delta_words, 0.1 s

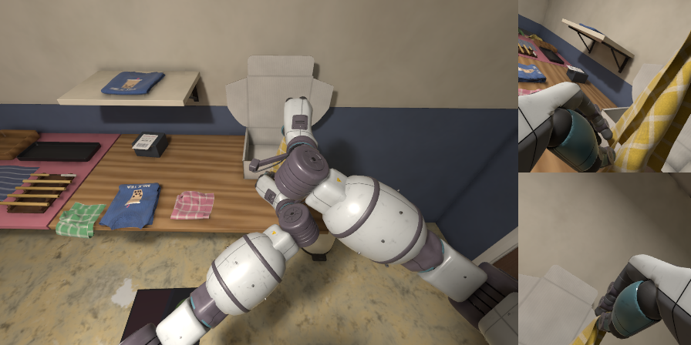R 98 344 581, 13 57 81, 9 -82 56, 0, tips 20 48 154, 30 63 155, 6 60 154. L 67 568 572, 30 49 82, 91 12 -40, 12, tips 22 -40 153, 30 -72 155, 6 -74 154. Base. Head 0 43. Camera 1503, 0 68 73, 100 0 0

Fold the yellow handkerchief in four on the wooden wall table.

R right 0 open 1t503517494i499488495m500495498 L right 1 away 2 close 8t499496500i500506500m500505500 E499500
